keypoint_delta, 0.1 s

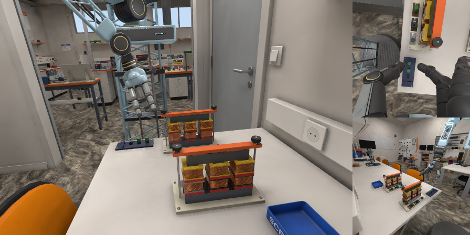R -148 231 821, 28 96 5, 16 0 -99, 31, tips 0 -28 175, 30 118 163, 0 26 178, -30 125 157. Camera 430, -2 34 94, 100 6 0

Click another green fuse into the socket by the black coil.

R460553504521496482501496489t500500499i500503497m500500500r500500500
